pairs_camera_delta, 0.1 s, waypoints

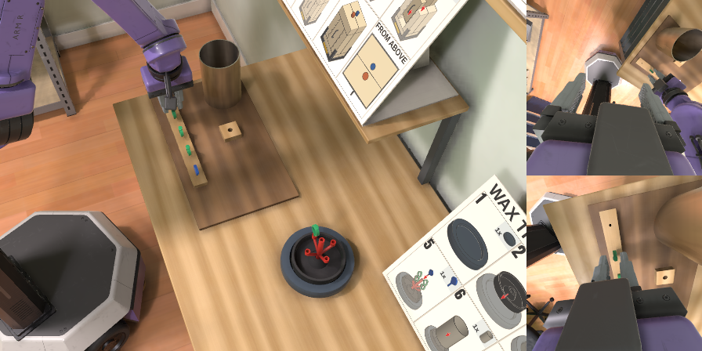R -201 -158 1226, -6 43 90, 93 -30 21, 22. L -288 -434 1123, 0 55 84, 71 59 -39, 94. Base. Camera 1010, 0 -55 -84

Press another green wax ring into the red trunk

R: position x=+0 y=+10 z=+17 rotation rx=+0.0 ry=+0.0 rz=+0.0 | L: position x=+0 y=+0 z=+0 | base forward=+0 left=+0 turn_left=+0.0
